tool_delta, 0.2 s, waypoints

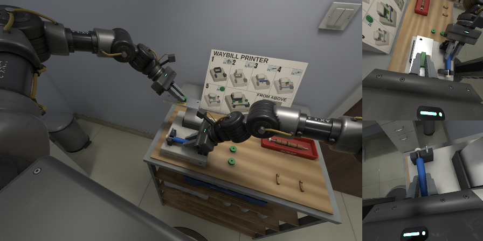R 25 512 343, -67 71 22, 31 0 95, 19. L 3 412 489, 70 67 -24, -32 0 -95, 12. Base. Camera 606, 0 75 66, 100 0 0

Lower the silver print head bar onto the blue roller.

R499500502500500500517 L500500500500500500488 B500500500
